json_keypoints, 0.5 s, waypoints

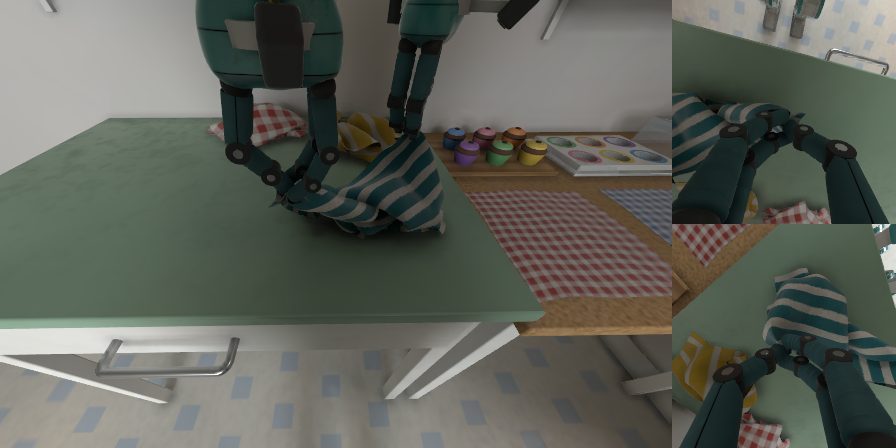R 497 -98 928, 1 0 -100, -87 50 -1, 0, tips 0 -6 144, 12 6 146, -12 -1 144. L 379 44 917, 1 4 -100, -18 98 4, 0, tips 0 7 144, 12 -3 146, -12 5 144. Base. Head 0 45. Camera 189 0 1047, 71 0 -70, 0 -100 0
{"right": {"points": [495.8, -98.3, 1048.3, 505.7, -102.9, 928.3, 488.4, -92.9, 928.2], "thumb": [0.0, -5.9, 144.3], "index": [11.5, 5.8, 145.8], "middle": [-11.5, -1.4, 143.7]}, "left": {"points": [378.4, 39.4, 1037.4, 377.5, 54.0, 917.8, 381.2, 34.4, 917.1], "thumb": [0.0, 6.5, 143.9], "index": [11.5, -2.6, 145.9], "middle": [-11.5, 5.5, 143.7]}, "base": [0.0, 0.0, 0.000], "head": [-0.001, 0.782]}

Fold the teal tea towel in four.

{"right": {"points": [479.9, -107.2, 1111.4, 486.8, -114.4, 991.4, 473.4, -99.5, 991.4], "thumb": [0.0, 13.2, 133.4], "index": [11.5, -10.4, 138.3], "middle": [-11.5, -11.9, 137.8]}, "left": {"points": [396.3, 69.8, 1100.9, 396.6, 81.7, 981.1, 399.0, 61.7, 980.8], "thumb": [0.0, -11.3, 133.8], "index": [11.5, 13.5, 137.9], "middle": [-11.5, 15.9, 137.4]}, "base": [0.1, 0.2, 0.000]}
